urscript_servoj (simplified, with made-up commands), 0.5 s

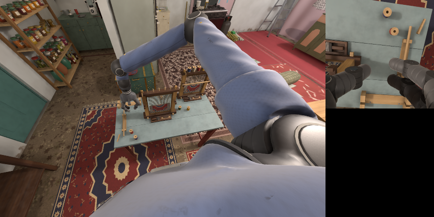R joints 94 21 -113 103 -65 -1 90, 704 -9 286, 0 5 -100, 16 99 5, 28, tips 0 -26 177, 15 24 178, -15 24 178. Torso joints 905. Base. Head -23 53. Camera 126 -35 992, 54 -23 -81, -40 -92 0
servoj([1.6328, 0.3733, -1.9786, 1.8031, -1.1348, -0.0255, 1.5697])
rq_move(209)
set_thumb([0.000, -0.026, 0.177])
set_index([0.015, 0.024, 0.178])
set_middle([-0.015, 0.024, 0.178])
set_torso([0.905])
set_base([0.000, 0.000, 0.0000])
set_head([-0.4067, 0.9335])

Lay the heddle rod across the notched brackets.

servoj([1.4777, 0.1959, -2.0239, 1.5004, -1.0404, -0.0563, 1.4913])
rq_move(208)
set_index([0.015, 0.025, 0.179])
set_middle([-0.015, 0.024, 0.179])
set_torso([0.907])
set_head([-0.4050, 0.9329])
